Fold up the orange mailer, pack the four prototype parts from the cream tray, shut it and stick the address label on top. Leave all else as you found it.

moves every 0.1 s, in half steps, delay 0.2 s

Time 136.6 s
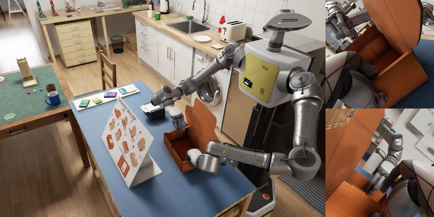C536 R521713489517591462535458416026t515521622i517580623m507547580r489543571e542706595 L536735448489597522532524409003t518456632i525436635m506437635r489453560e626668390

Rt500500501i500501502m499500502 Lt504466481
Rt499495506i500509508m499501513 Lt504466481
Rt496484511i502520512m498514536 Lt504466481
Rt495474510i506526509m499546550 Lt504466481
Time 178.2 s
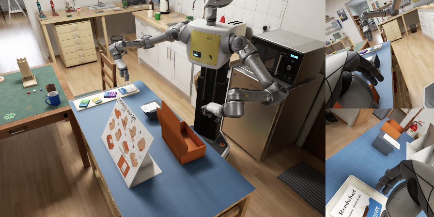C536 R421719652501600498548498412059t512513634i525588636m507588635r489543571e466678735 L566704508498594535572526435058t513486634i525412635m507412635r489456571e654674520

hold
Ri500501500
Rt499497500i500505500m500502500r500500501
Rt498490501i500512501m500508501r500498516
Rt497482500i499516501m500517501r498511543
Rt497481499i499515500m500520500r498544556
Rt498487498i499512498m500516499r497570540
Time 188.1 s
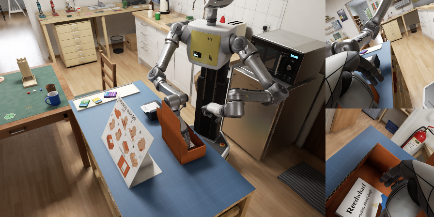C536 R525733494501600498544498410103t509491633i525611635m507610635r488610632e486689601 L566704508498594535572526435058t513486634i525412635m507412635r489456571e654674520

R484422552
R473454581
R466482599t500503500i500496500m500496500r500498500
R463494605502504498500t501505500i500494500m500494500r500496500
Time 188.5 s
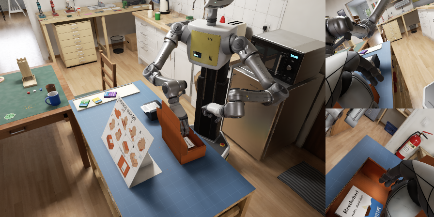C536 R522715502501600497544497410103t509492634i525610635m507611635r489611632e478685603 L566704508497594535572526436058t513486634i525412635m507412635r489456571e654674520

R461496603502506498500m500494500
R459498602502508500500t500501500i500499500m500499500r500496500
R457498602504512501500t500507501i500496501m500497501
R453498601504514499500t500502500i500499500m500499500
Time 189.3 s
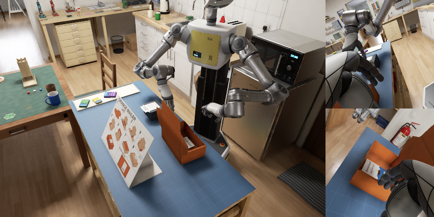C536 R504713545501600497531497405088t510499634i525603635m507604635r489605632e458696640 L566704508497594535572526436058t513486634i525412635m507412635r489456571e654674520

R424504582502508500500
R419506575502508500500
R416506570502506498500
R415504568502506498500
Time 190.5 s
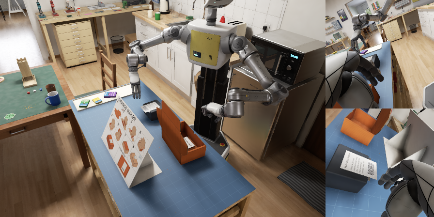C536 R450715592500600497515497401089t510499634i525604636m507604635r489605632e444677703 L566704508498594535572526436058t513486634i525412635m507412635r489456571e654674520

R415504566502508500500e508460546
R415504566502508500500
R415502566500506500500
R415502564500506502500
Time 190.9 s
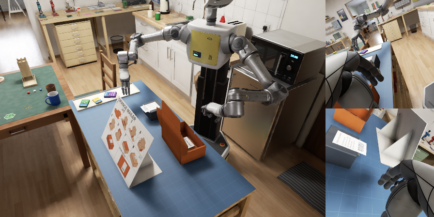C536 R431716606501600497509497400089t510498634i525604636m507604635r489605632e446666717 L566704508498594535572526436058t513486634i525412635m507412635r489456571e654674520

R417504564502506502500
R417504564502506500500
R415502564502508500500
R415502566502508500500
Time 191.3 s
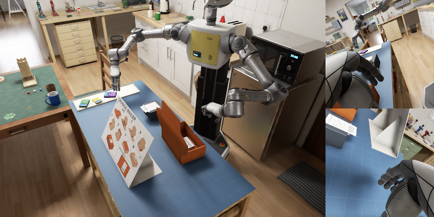C536 R412718620500600497505497400089t510498634i525604636m507604635r489605632e448658724 L566704508498594535572526436058t513486634i525412635m507412635r489456571e654674520

R429502554500506502500
R466502530
hold
R504496501502500500500
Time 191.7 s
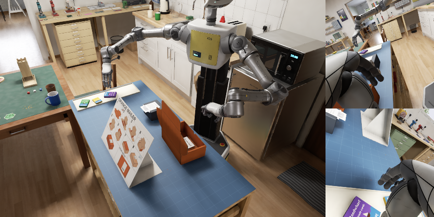C536 R395719633500600496500496400089t510498634i525604636m507604635r489605632e448656726 L566704508498594535572526436058t513486634i525412635m507412635r489456571e654674520

hold
hold
R501532492
R501566486
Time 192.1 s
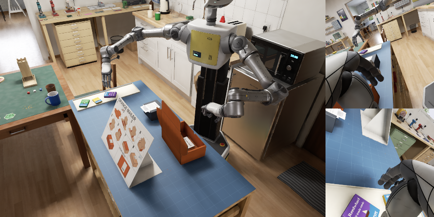C536 R395718633500600497500497400089t510498634i525604636m507604635r489605632e448656726 L566704508498594535572526435058t513486634i525412635m507412635r489456571e654673520

R499574484
R500570488
R503562494
R504550499t500502500i500499500m500498500
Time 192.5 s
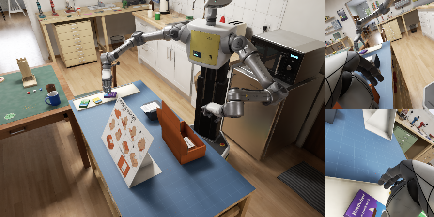C536 R395732630501600497500497400089t510498634i525604636m507604635r489605632e448664722 L566704508498594535572526435058t513486634i525412635m507412635r489456571e654673520

R504530503t501505500i500495500m500494500r500496500
R502510500t501508500i500492500m500491500r500492500
Rt502510500i500490500m500490500r500490500
R502500500t502510500i500490500m500490500r500489500
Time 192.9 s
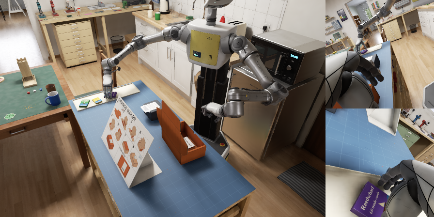C536 R395742630501600497501497400082t511502634i525600636m507600635r489602632e449671719 L566704508498594535572526435058t513486634i525412635m507412635r489456571e654673520

Rt502510500i500489500m500494500r500489500
R502500502t501504500i500496500m500495500r500495500
Rt500501500i500499500m500499500r500496500
R502494502t500509500i500497500m500498500r500499500
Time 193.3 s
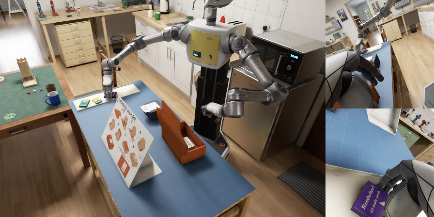C536 R395742629500600497500497400061t512512634i525589636m507590635r489589632e449672719 L566704508498594535572526435058t513486634i525412635m507412635r489456571e654673520

R502484502t501516499i500493500m500497500r500498499
R502468500t501518498i499491499m500496499
R504444501t501518498i499490499m500493499
R504432501t501518498i499489499
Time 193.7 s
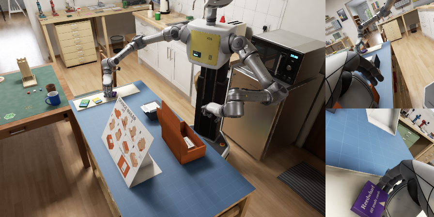C536 R395740630500600498500497400060t512513634i525589636m507589635r489589631e449671719 L566704508498594535572526435058t513486634i525412635m507412635r489456571e654674520

R502452500t501518498
R502482500t501518498
Rt501518498
Rt501518498
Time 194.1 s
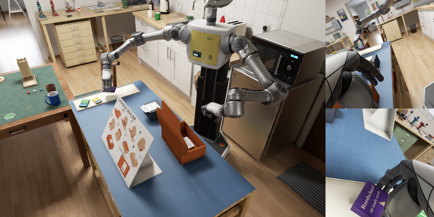C536 R395730630500600497500497400059t512513634i525589636m507589635r489589631e448664721 L566704508498594535572526435058t513486634i525412635m507412635r489456571e654673520

R504492499t501518498
R519456485t501518498
R536422470t501518498
R555424457500498500500t501518498
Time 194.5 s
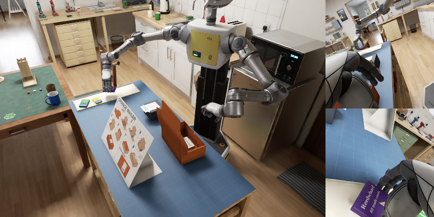C536 R395728629501600497500497400059t512513634i525588636m507589635r489589631e448664721 L566704508498594535572526435058t513486634i525412635m507412635r489456571e654674520

R572448448500496500500t500518498
R584472442500494500500t500518498
R588488441500492500500t500518498
R590496439498492500500t500518498
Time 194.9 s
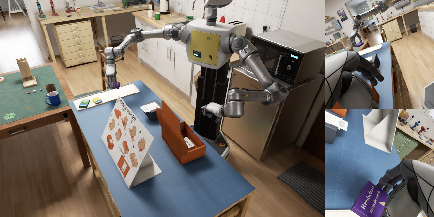C536 R408715619500600498502498400059t512513634i525588636m507589635r489589631e446657722 L566704508498594535572526435058t513486634i525412635m507412635r489456571e654673520

R590496439498492500500t500518498
R592496441498492498500t500518498
R592496441498494498500t500518498
R590496439498494500500t500518498
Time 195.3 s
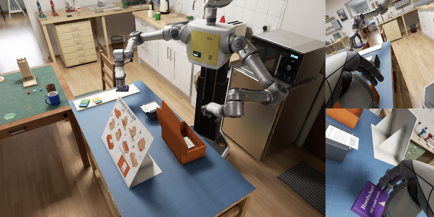C536 R428714605500600498508498400059t512513634i525588636m507589635r489589631e445662717 L566704508498594535572526435058t513486634i525412635m507412635r489456571e654673520

R590496439500492500500t500518498
R590496441500492500500t500518498r500498500
R590496441498492500500t500518498
R590496441498494500500t500518498
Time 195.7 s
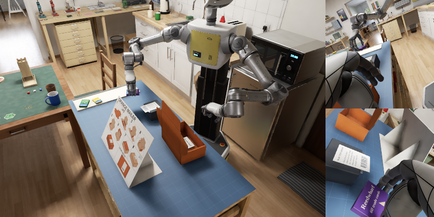C536 R447714591500600498513498401059t512513634i525588636m507589635r489589631e443672706 L566704508498594535572526435058t513486634i525412635m507412635r489456571e654673520

R590496441498494500500t500518498
R590496441498492500500t500518498i500490499
R590496441500492500500t500518498
R592496441500492500500t500518498
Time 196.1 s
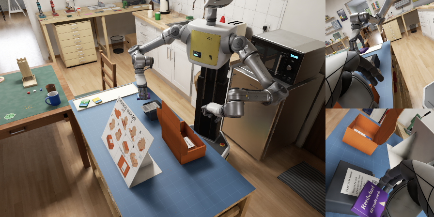C536 R467713577500600498518498402059t512513634i525588636m507589635r489589631e443682689 L566704508498594535572526435058t513486634i525412635m507412635r489456571e654673520

R590496441498492498500t500518497
R587496436498492498500t500518497 L502498502
R583496434498492500500t500518498
R576498426500492500500t500518498
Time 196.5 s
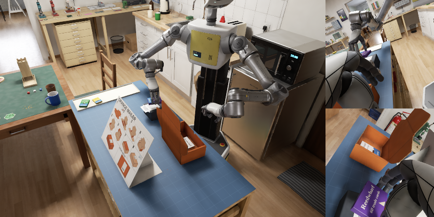C536 R487713564501600498524498403059t512513634i525588636m507588635r489589631e447691669 L566704508498594535572526435058t513486634i525412635m507412635r489456571e654673520

R569498421500490500500t500518498e539512397
R560498415498488500500t500518498
R553498410498486500500t500518498
R549498407498486500500t500518498
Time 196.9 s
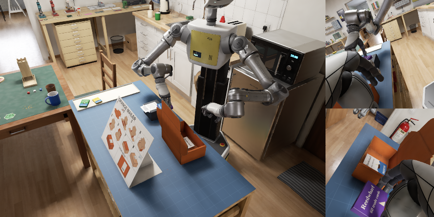C536 R503713546501600499531499405059t512513634i525588635m507588635r489589631e454694646 L566704508498594535572526435058t513486634i525412635m507412635r489456571e654673520

R545498407496488499500t500519498
R541500406496490499500t500519498
R540500404498490500500t500518498
R536500403t500518498
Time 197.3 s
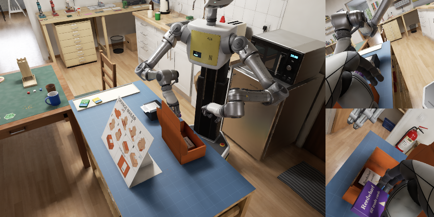C536 R514713525501600499540499408059t512513634i525588635m507588635r489589631e462691625 L566704508498594535572526435058t513486634i525412635m507412635r489456571e654673520

R532504404496498499500t500518498
R528518412t500518498
R522536425t500518498
R512560455t500518498
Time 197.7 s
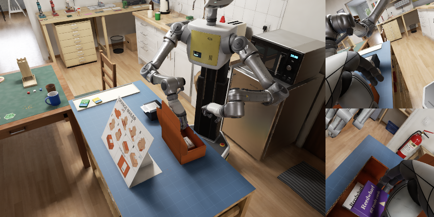C536 R522715503501600499544499410059t512513634i525588635m507588635r489589631e474684606 L566704507498594535572526435058t513486634i525412635m507412635r489456571e654673520

R502576486t500518498
R496578501t500518498
R495572503t500518498
R497558504t500518498
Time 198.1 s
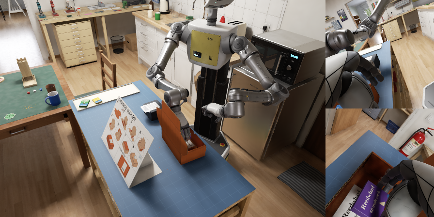C536 R525729494501600499544499410059t512513634i525588635m507588635r489589631e484685600 L566704508498594535572526435058t513486634i525412635m507412635r489456571e654673520

R497540504t500518498
R497518504t500518498
Rt500519498
Rt500519498i499491499
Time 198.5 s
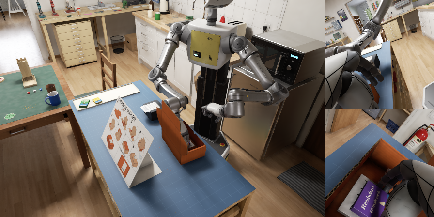C536 R525740494501600498544498410059t512513634i525588635m507588635r489589631e488690601 L566704508498594535572526435058t513486634i525412635m507412635r489456571e654673520

Rt500519498
R500498502t500518498
Rt500518498
Rt500519498
Rt500519498
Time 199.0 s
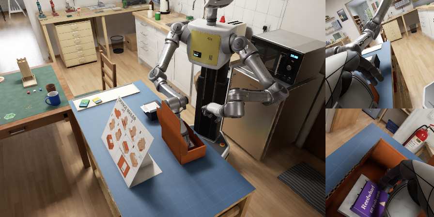C536 R525740494501600498544498410059t512513634i525588635m507588635r489589631e488690601 L566704508498594535572526436058t513486634i525412635m507412635r489456571e654673520

Rt500519498
Rt500519498
Rt500519498
Rt500519498
Rt500518498
Rt500508500i500496500m500497500r500499500
Rt500499500i500501500m500500501r500501500
Rm500501500
Ri500501500r500501500
Rt500499500i500501500m500501499r500501500
Ri500502500m500502500r500502500
Rt499495500i500505500m500505500r500505500
Rt499496500i500504500m500504500
Rt500498500
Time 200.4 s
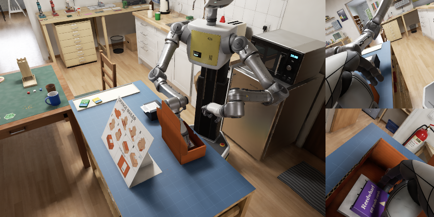C536 R525740494501600498544498410065t512510634i525591635m507591635r489591631e488690601 L566704508498594535572526435058t513486634i525412635m507412635r489456571e654673520

hold
R499482504t500497500i500504500m500504500r500504500
R499460504
R499432504
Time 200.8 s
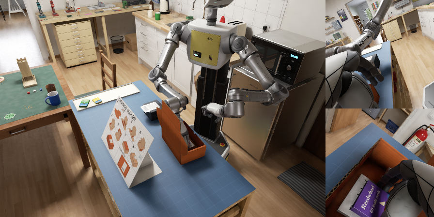C536 R525740494501600498544498410071t511507634i525594635m507594635r489595631e488690601 L566704508498594535572526435058t513486634i525412635m507412635r489456571e654673520

R499406506
R494404521
R485418548
R474446575
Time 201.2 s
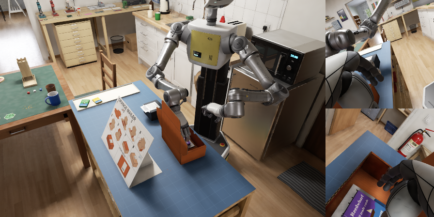C536 R525724495501600497544497410078t511504634i525598635m507598635r489598631e484686601 L566704508498594535572526436058t513486634i525412635m507412635r489456571e654673520

R469472594502502498500
R465490603502510498500t500497500i500503500m499503500r500503500
R463496601502520500500
R465498591502528500500
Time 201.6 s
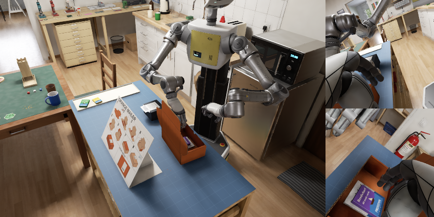C536 R519714511501600497542497409078t511504634i525598635m507598635r489598631e473687610 L566704508497594535572526436058t513486634i525412635m507412635r489456571e654673520

R468498576502534498500
R472498566502538498500
R473500562504538501500
R471500562504536501500
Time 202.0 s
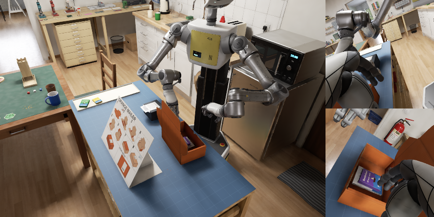C536 R512713529501600496520496402083t511501634i525601635m506601635r489601631e466696626 L566704508497594535572526436058t513486634i525412635m507412635r489456571e654673520

R471498562502536500500
R466500563502538500500
R460500562502538500500
R451500560502538502500
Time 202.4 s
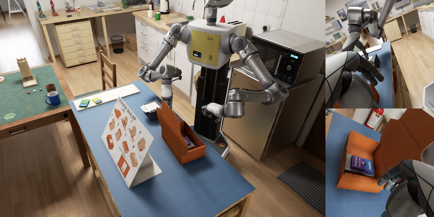C536 R505713542500600497492497400083t511501634i525601635m506601635r489601631e466702636 L566704508498594535572526436058t513486634i525412635m507412635r489456571e654673520

R436502562502540502500e489510547
R421504557502538500500e480502553
R408504548502534500500
R399504541502530500500
